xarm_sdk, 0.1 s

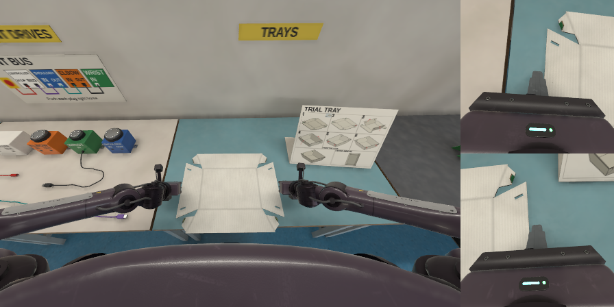R 436 -255 44, 57 1 -82, 2 -100 0, 0. L 429 257 45, 57 0 -82, 1 -100 1, 0. Base. Head 0 54. Camera 128 0 703, 59 0 -81, 0 -100 0
right.set_servo_cartesian([436.0, -254.5, 44.2, 179.8, -35.0, 1.1])
right.set_gripper_position(0)
left.set_servo_cartesian([428.9, 257.1, 44.6, 179.6, -35.0, 0.9])
left.set_gripper_position(0)
base.move(0.0, 0.0, 0.0)
head.move(0.1, 53.9)

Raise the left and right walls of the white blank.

right.set_servo_cartesian([436.7, -253.5, 32.8, 179.8, -35.0, 1.1])
left.set_servo_cartesian([429.7, 257.1, 33.1, 179.5, -35.0, 1.0])
left.set_gripper_position(4)
head.move(0.3, 54.0)
